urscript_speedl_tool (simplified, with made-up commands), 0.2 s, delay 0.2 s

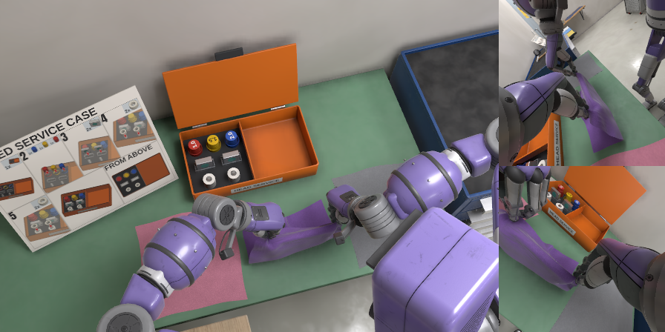R 182 1188 400, 5 99 -11, -40 12 91, 0, tips 14 39 125, 24 48 125, 6 48 126, -10 43 56. L 14 1170 356, 2 100 1, -97 2 -25, 0, tips 15 -40 126, 21 -52 126, 3 -49 127, -13 -47 122. Base. Camera 1300, -2 91 41, 100 3 0

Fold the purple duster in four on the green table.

right: speedl(in_tool([0.003, -0.026, 0.040, 0.00, 0.00, 0.00]), a=5)
right: rq_move(255)
right: set_thumb([0.000, 0.000, 0.000])
right: set_index([0.000, 0.000, 0.000])
right: set_middle([0.000, 0.000, 0.000])
right: set_ring([0.000, 0.000, 0.000])
left: speedl(in_tool([0.033, 0.000, 0.037, 0.00, 0.00, 0.00]), a=5)
left: rq_move(255)
left: set_thumb([0.000, 0.000, 0.000])
left: set_index([0.000, 0.000, 0.000])
left: set_middle([0.000, 0.000, 0.000])
left: set_ring([0.000, 0.000, 0.000])
set_base([0.000, 0.000, 0.00])
